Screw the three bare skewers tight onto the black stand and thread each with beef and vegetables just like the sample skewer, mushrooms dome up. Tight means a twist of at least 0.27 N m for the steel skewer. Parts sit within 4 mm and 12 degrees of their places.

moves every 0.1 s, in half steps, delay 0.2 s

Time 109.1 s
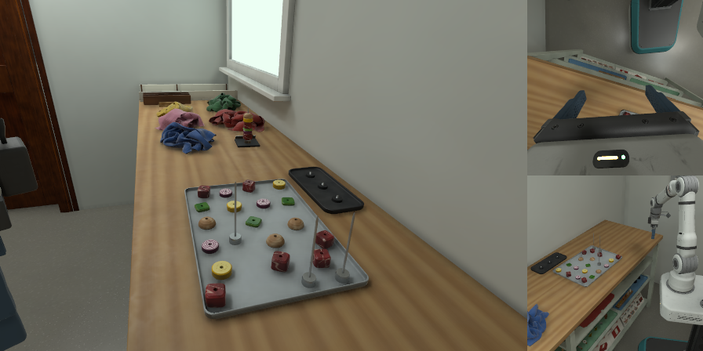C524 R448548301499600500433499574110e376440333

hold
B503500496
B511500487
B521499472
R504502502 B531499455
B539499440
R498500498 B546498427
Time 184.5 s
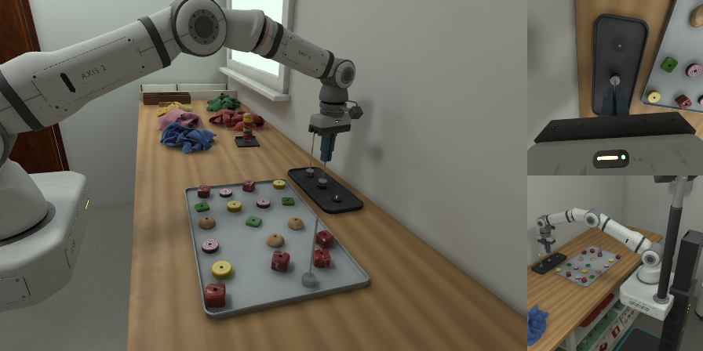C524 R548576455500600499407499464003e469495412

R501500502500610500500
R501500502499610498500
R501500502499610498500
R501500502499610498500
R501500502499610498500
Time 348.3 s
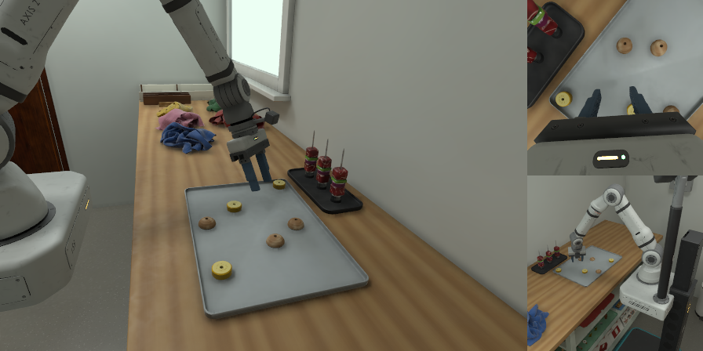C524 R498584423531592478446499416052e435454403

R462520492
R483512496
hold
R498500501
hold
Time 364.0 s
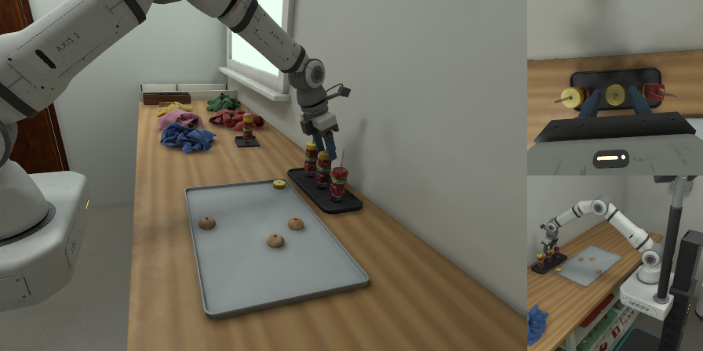C524 R548572455535593512535498406052e456472407

R422484482499540507500
R437498489500558511500
R459510491500570511500
R476518495501574513500
R481518497501574513500
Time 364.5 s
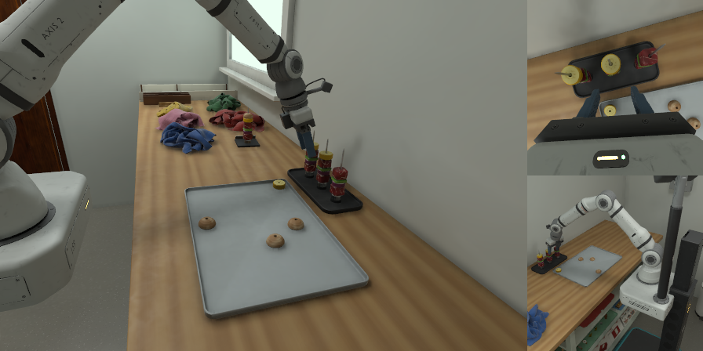C524 R533569451533594503511499401056e448464406

R481518497503574512500
R481518497505574511500
R484518498508574510500
R487518499508574510500
R485518500510572509500
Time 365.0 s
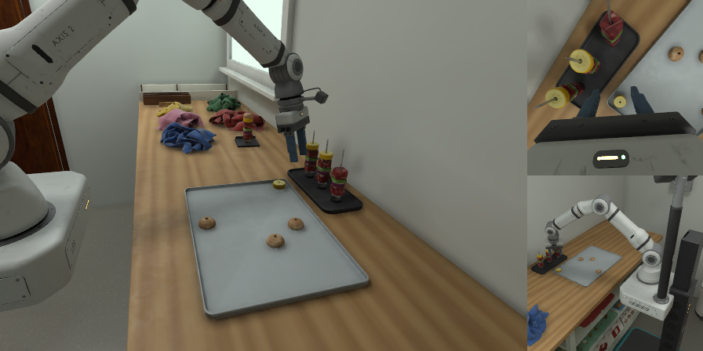C524 R527574450518597486441499419056e451471412

R486520502509572507500
R486520502510574504500
R484520502512574504500
R482522503513574501500
R482524503513572501500
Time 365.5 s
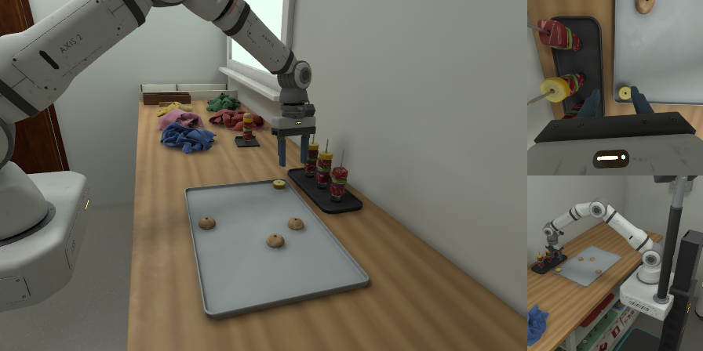C524 R524579451503599488404500473056e455475412

R477526503513570499500
R473528502510564498500
R469526504507548497500
R471522503504528498500
R483514500502512499500
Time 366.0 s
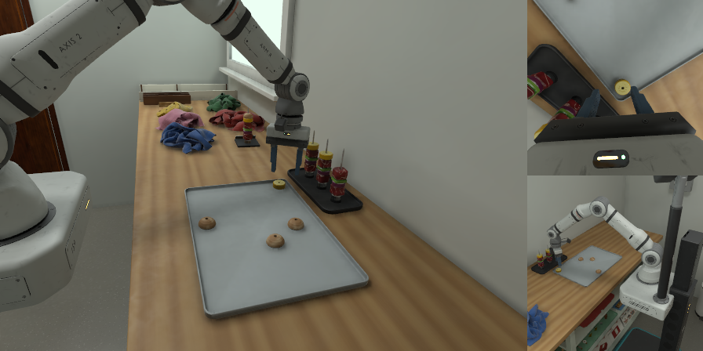C524 R518586451499600498406500533056e454473411

hold
hold
hold
hold
R500508500500500500488
R500520500
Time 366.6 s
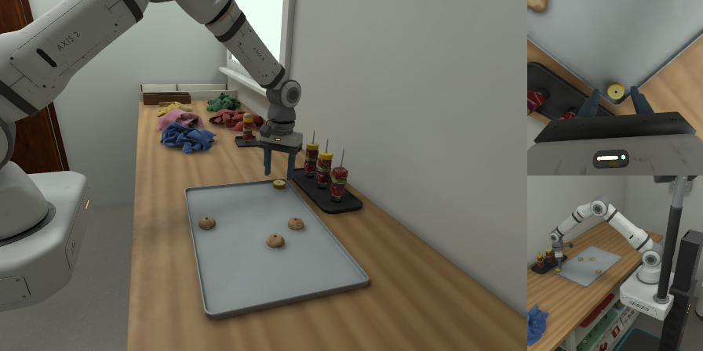C524 R515589452500600499409500541056e454473411

R500532500
R500538500
R500532500
R500524500
R500510500
